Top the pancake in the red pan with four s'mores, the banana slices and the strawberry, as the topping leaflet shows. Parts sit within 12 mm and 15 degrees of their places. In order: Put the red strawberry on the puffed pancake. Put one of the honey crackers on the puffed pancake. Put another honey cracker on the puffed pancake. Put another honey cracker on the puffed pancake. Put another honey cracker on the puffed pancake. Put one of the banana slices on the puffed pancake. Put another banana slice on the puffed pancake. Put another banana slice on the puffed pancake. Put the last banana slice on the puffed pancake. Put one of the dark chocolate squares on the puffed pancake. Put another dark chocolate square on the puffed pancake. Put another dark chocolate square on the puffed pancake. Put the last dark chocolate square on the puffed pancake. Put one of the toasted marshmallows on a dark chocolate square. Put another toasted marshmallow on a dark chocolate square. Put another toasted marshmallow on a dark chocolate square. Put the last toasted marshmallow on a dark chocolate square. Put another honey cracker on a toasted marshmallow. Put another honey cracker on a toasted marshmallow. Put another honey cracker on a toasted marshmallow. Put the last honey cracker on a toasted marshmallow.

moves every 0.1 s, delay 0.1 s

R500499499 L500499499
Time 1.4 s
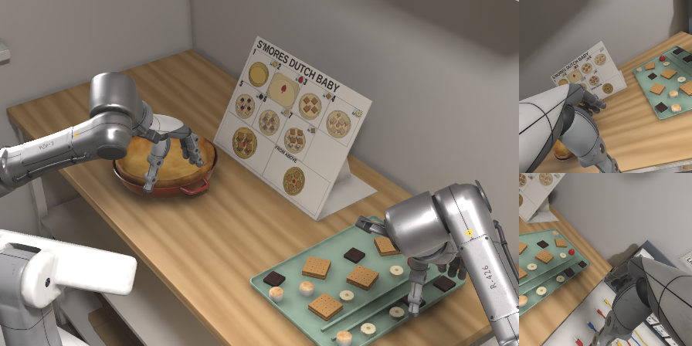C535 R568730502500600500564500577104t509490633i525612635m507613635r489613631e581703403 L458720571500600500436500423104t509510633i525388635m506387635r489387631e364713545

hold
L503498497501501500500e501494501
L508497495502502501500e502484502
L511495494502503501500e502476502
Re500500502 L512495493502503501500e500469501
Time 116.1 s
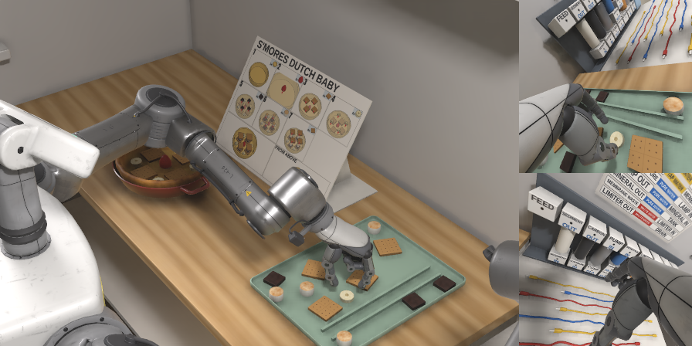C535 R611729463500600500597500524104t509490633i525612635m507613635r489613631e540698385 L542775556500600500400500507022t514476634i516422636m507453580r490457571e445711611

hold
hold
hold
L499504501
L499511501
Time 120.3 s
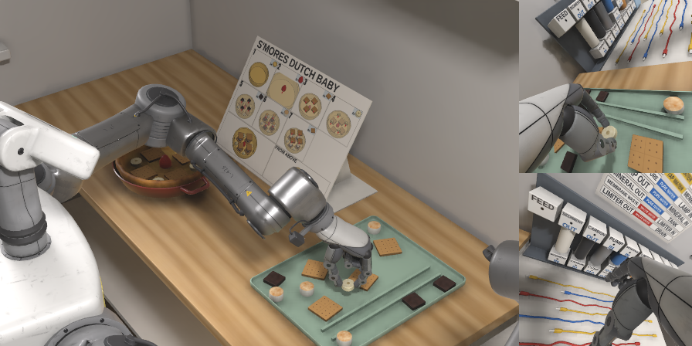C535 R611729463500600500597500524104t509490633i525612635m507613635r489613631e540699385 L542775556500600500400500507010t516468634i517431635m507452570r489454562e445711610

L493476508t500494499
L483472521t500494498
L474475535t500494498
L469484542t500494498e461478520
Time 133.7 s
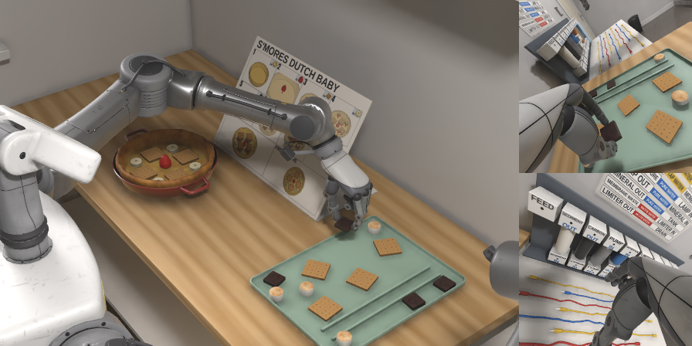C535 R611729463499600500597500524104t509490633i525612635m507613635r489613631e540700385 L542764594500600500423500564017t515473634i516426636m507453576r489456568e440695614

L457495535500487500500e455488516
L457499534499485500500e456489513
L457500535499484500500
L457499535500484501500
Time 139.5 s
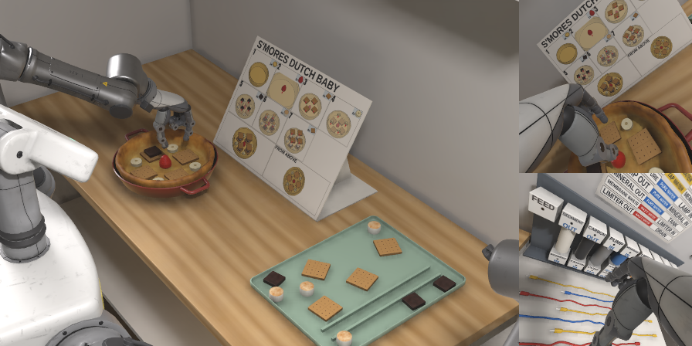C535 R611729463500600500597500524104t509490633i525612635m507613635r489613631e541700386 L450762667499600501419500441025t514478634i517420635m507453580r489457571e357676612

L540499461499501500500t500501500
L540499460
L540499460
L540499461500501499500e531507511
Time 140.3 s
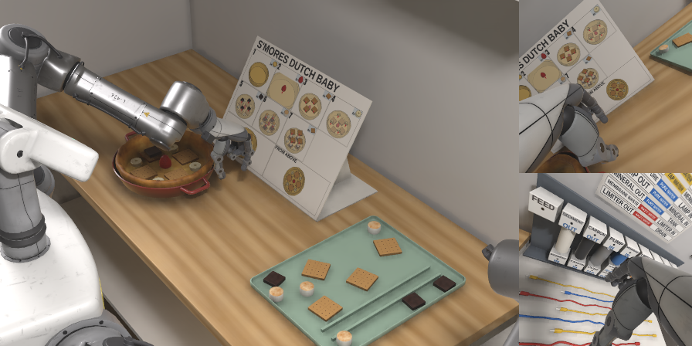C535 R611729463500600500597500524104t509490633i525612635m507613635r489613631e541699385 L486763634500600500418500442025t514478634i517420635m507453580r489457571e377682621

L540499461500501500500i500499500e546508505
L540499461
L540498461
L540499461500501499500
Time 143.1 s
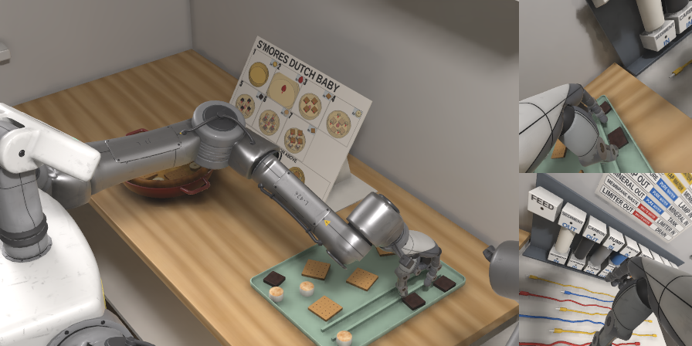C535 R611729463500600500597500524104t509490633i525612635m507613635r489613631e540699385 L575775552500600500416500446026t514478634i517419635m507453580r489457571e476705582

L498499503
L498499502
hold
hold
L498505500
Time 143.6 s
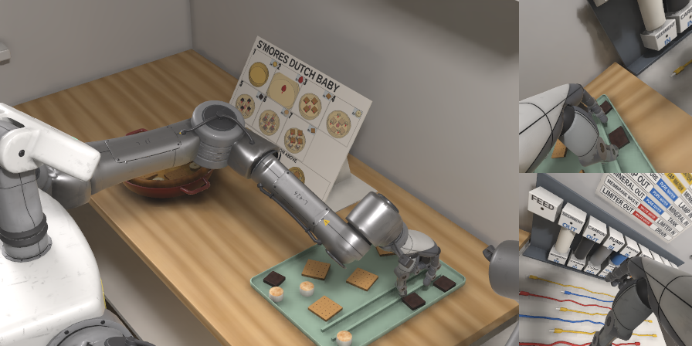C535 R611729463500600500597500524104t509490633i525612635m507613635r489613631e540699385 L575775553500600500416500446026t514478634i517419635m507453580r489457571e476705583

L498511500
L498515500
L499514500500499499500
L499511500
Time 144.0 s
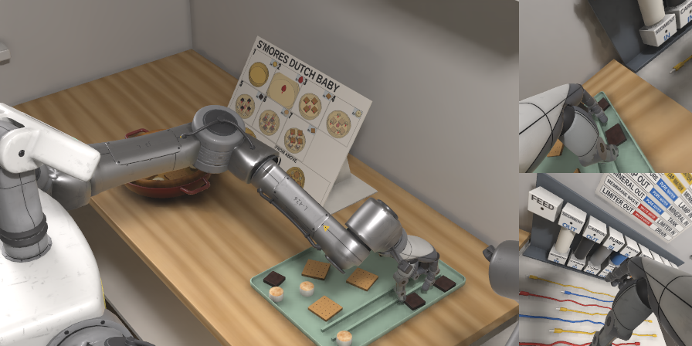C535 R611729463500600500597500524104t509490633i525612635m507613635r489613631e540699385 L575780553499600500416500446026t514478634i517419635m507453580r489457571e476708582

L498507500
hold
hold
Lt501498500i500502500
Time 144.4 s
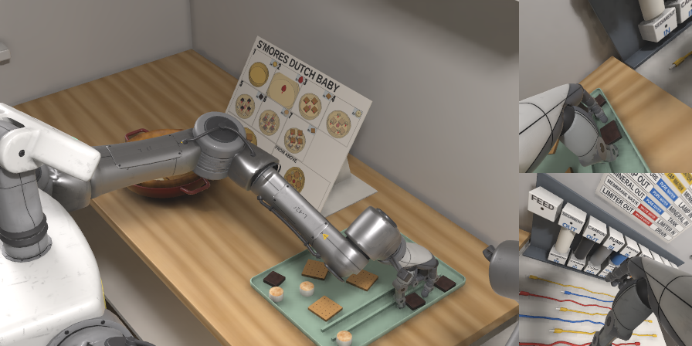C535 R611729463500600500597500524104t509490633i525612635m507613635r489613631e540699385 L575783553500600500416500446026t514478634i517419635m507453580r489457571e476711582

Lt501494500i500505500
hold
Lt501495500i500505500
Lt501496500i500505500
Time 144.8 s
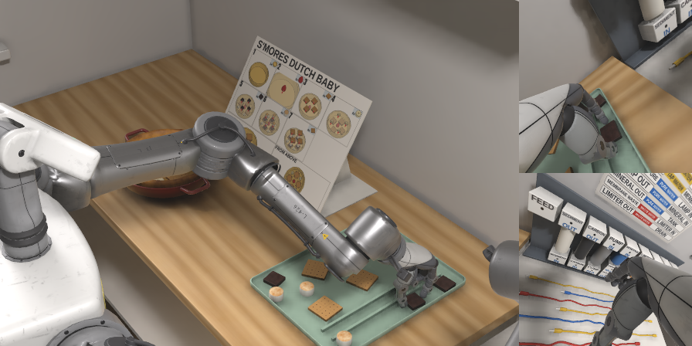C535 R611729463500600500597500524104t509490633i525612635m507613635r489613631e540699385 L575783553500600500416500446019t515474634i517423636m507453580r489457571e476711582

Lt501496500i500505500
Lt500498499i500503499
Lt500497499m500500498r500500498
hold
L499498500m500500497r500499497
L499497500
L499494501
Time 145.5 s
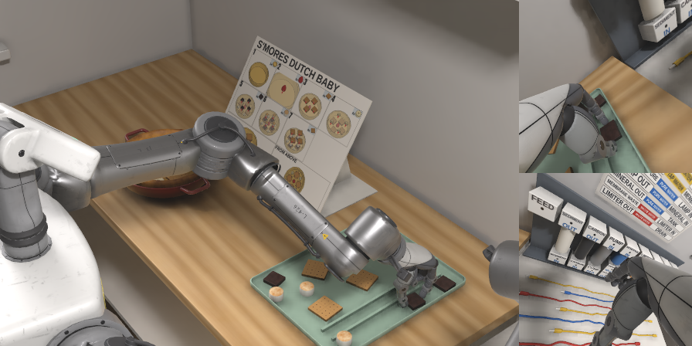C535 R611729463500600500597500524104t509490633i525612635m507613635r489613631e540699385 L575783553500600500416500446017t515472634i516425635m507453577r489456569e476711582

L499491501
L498488500
L498486500
L498486500e502491499
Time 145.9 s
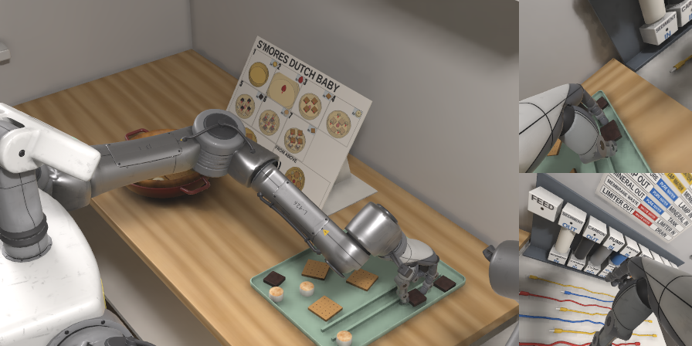C535 R611729463500600500597500524104t509490633i525612635m507613635r489613631e540699385 L575780553500600500416500446017t515472634i516425635m507453576r489456568e476709582

L498488500e501491499
L499491500
hold
hold
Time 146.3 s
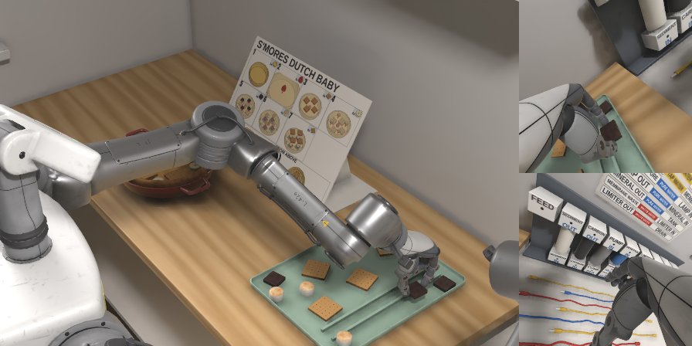C535 R611729463500600500597500524104t509490633i525612635m507613635r489613631e540699385 L575775553500600500416500446017t515472634i516425635m507453576r489456568e476705583

hold
L498490501
L495479503
L485472512
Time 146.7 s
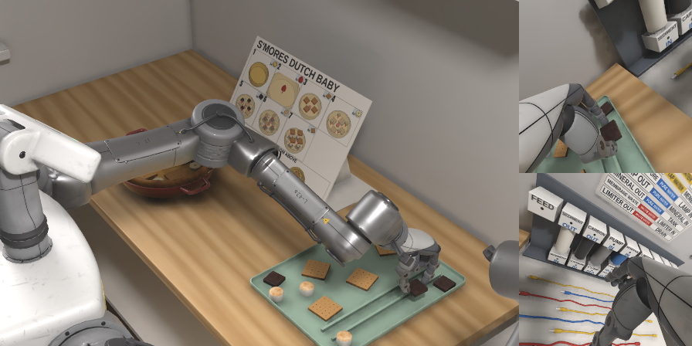C535 R611729463499600500597500524104t509490633i525612635m507613635r489613631e540699385 L575773553500600500416500445017t515472634i516425635m507453576r489456568e476705583

L473472522
Re502502504 L464479531e472483534
L459488536e467486535
L457495537e463491535
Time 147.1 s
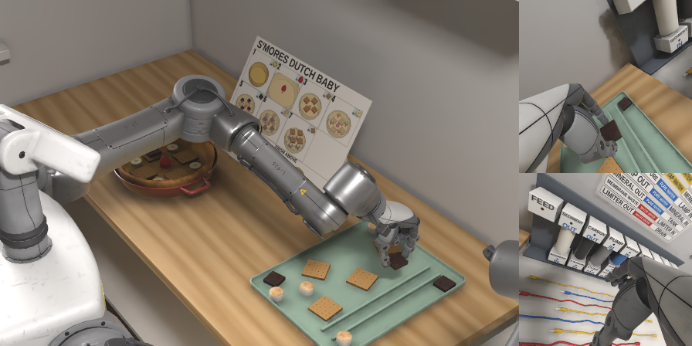C535 R611729463500600500597500524104t509490633i525612635m507613635r489613631e540699385 L563763562501600500416501446017t515472634i516425635m507453576r489456568e467697594

L457498537
L457499536500499501500
L457501536
L457500537499499501500e457494525
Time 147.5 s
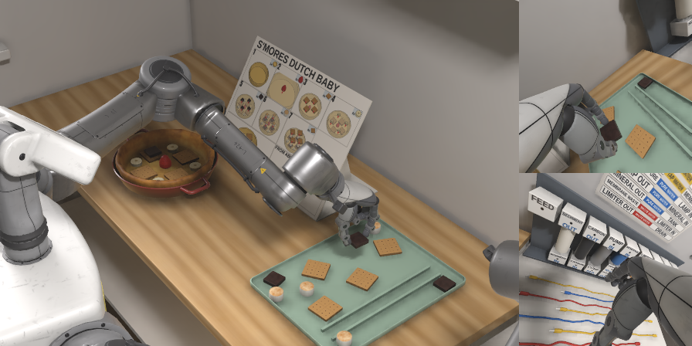C535 R611729463499600500597500524104t509490633i525612635m507613635r489613631e540700385 L545762578501600501417501445017t515472634i516425635m507453576r489456568e450694608

L457500537
L457500537
L457500537500499501500
L457499537e454493514
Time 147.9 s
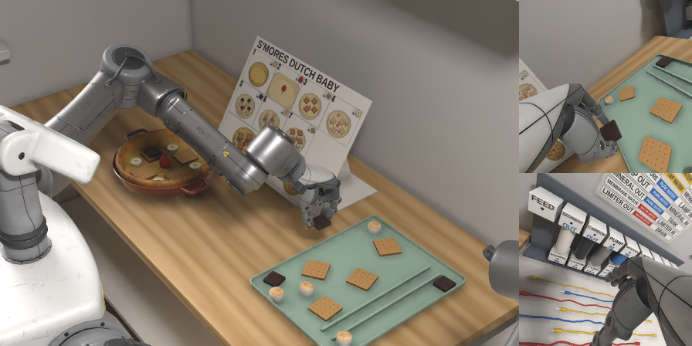C535 R611729463499600500597500524104t509490633i525612635m507613635r489613631e540700385 L527763593501600500417501444017t515472634i516425635m507453576r489456568e430692618

L457499536e455491510
L457500536e453492508
L458501536500499501500t499497500e455493505
L458499536t499497500e456492502
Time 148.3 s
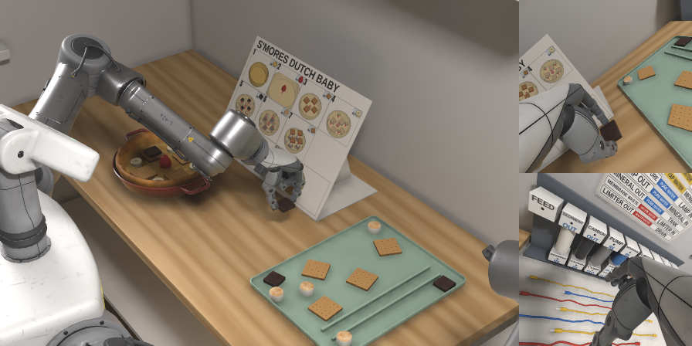C535 R611729463500600500597500524104t509490633i525612635m507613635r489613631e540700385 L509763608500600500417500444017t515472634i516425635m507453576r489456568e408689623

L458499535t499497499e455491500
L458499535500499500500t499497499e457489497
L457499536t499498499e458490495
L458499536t499498500
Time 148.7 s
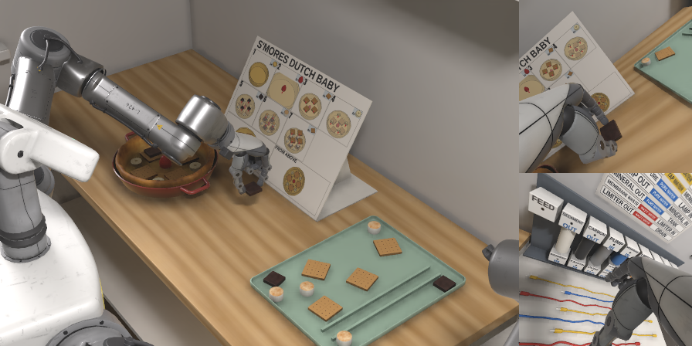C535 R611729463500600500597500524104t509490633i525612635m507613635r489613631e540700385 L491763623500600500418500443017t515472634i516425635m507453576r489456568e388685623

L458499536499499500500t499497500
L458500535t499497499
L458500535500499500500t499497499
L458500535t499497499i500503500
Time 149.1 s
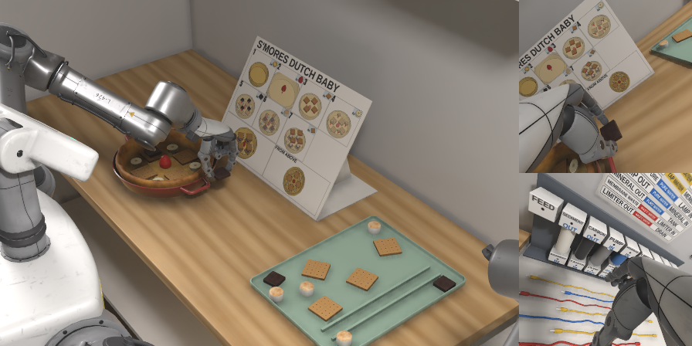C535 R611729463500600500597500524104t509490633i525612635m507613635r489613631e540700385 L473763639500600500418500442017t515472634i516425635m507453576r489456568e370681619

L458502535t499497500
L460506534500499500500t499497500
L463511532t499497499
L469517525t499497499
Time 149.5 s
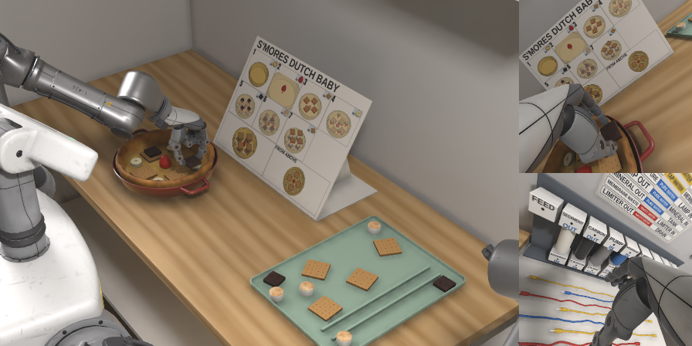C535 R611729463500600500597500524104t509490633i525612635m507613635r489613631e541700385 L456765654500600500419500441017t515472635i516425636m507453576r489456568e359677614

L478521518t499497499
L488523510t499497499
L495522503t499497499
L499517499t499497499
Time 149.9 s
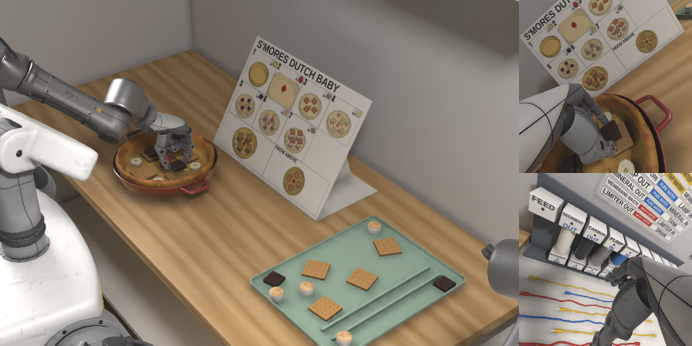C535 R611729463500600500597500524104t509490633i525612635m507613635r489613631e541700386 L448774660500600499419500441017t515472634i516425636m507453576r489456568e357678613

L500511498t499498500i500502500
Lt500499500i500501500
Lt500501500i500499500
L499499499
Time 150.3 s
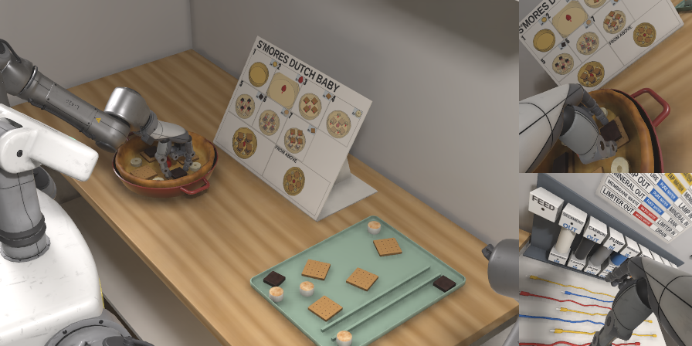C535 R611729463500600500597500524104t509490633i525612635m507613635r489613631e541700386 L448778660500600500419500441018t515473634i516425636m507453576r489456568e359680615

Lt500501500i500499500
Lt500501500i500499500
Lt499503500i500497500
Lm500500501r500500501
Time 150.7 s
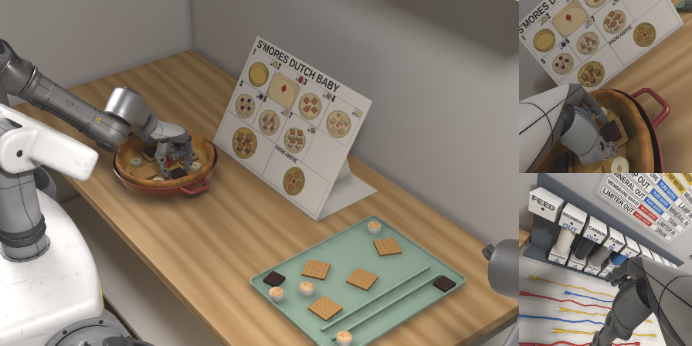C535 R611729463500600500597500524104t509490633i525612635m507613635r489613631e541700386 L448779660500600500419500441020t515474634i516423636m507453576r489456568e359680615

Lt500503500m500500502r500501502
Lm500500503r500501503
hold
hold
Lm500500501
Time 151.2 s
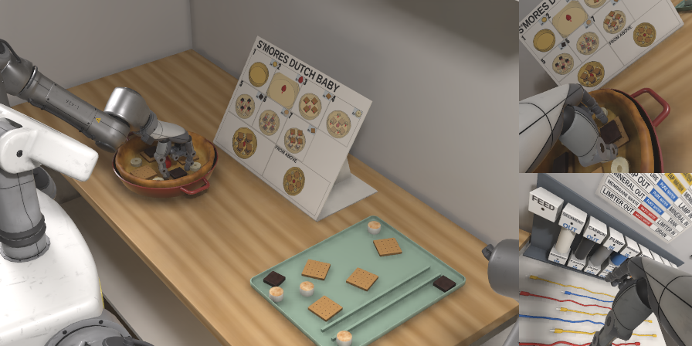C535 R611729463500600500597500524104t509490633i525612635m507613635r489613631e541700385 L448779660500600500419500441024t514477634i516421636m507453580r489457571e359680615

hold
L500499498
hold
L500499498
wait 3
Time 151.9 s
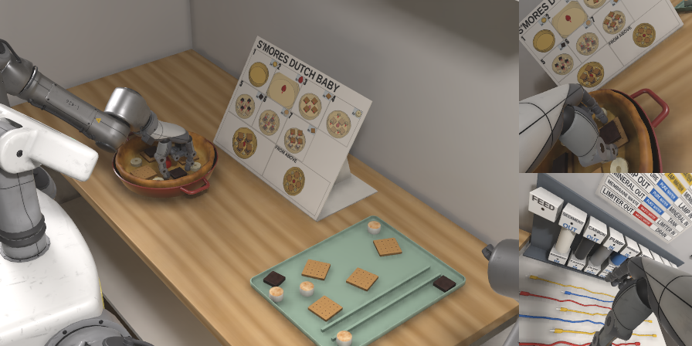C535 R611729463500600500597500524104t509490633i525612635m507613635r489613631e541700385 L448778660500600500419500441024t514477634i516421636m507453580r489457571e359680615

L500489499
L502477497
L512467490
L523465482
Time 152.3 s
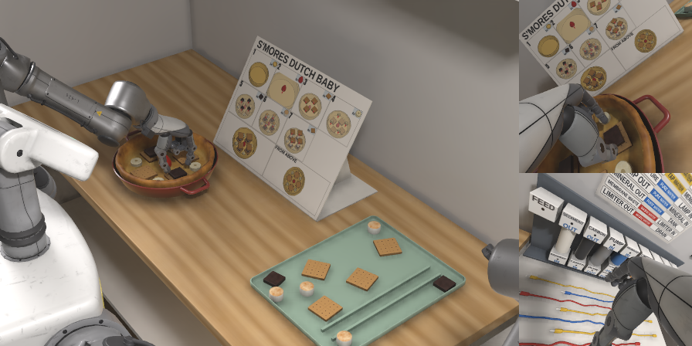C535 R611729464500600500597500524104t509490633i525612635m507613635r489613631e541700385 L449773659500600500419500441024t514477634i516421636m507453580r489457571e358679614

L535473475
L543484470t500501500
L547493468500499501500e533507514
L547496467
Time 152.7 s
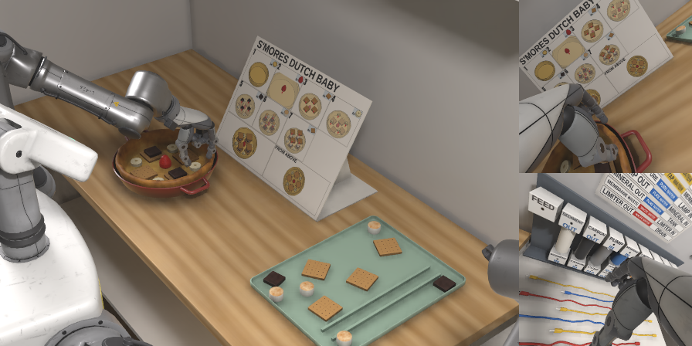C535 R611729463500600500597500524104t509490633i525612635m507613635r489613631e541700386 L465763649500600500419500441024t514478634i516420636m507453580r489457571e362678615

L547497467501499500500
L545499467500499499500
L546499467500499499500
L546499468500499500500e549511508
